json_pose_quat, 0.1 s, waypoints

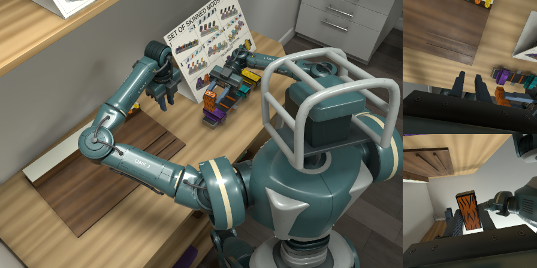R 445 102 976, -65 75 -12, -74 -66 -10, 37. L 435 258 1016, -1 -1 -100, 55 -84 0, 24. Base. Camera -337 350 1876, 58 -15 -80, -29 -96 -3
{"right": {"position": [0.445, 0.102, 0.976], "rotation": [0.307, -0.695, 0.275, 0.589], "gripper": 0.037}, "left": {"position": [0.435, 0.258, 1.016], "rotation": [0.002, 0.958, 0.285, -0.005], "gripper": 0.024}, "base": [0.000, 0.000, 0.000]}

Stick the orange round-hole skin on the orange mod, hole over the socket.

{"right": {"position": [0.450, 0.095, 0.968], "rotation": [0.287, -0.748, 0.228, 0.554], "gripper": 0.000}, "left": {"position": [0.451, 0.303, 0.995], "rotation": [0.000, 0.955, 0.298, 0.000]}}
